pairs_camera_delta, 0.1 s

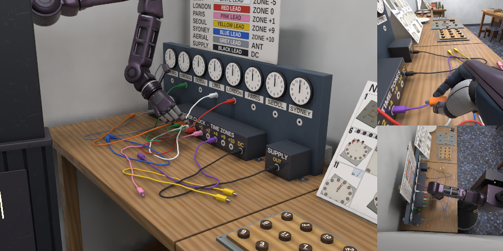R -14 -16 1334, 65 68 35, 19 30 -94, 0, tips 4 29 104, 13 46 106, 6 38 53, -9 36 47, -18 35 43. Base. Camera 492, 0 -95 -31

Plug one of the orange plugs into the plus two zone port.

position x=-3 y=+21 z=-42 rotation rx=-0.2 ry=+7.7 rz=+3.6 grip=-1 thumb thumb_x=+10 thumb_y=+20 thumb_z=-6 index index_x=+4 index_y=-19 index_z=-8 ring ring_x=+0 ring_y=-1 ring_z=+1 little little_x=+0 little_y=+0 little_z=+0 | base forward=+0 left=+0 turn_left=+0.0
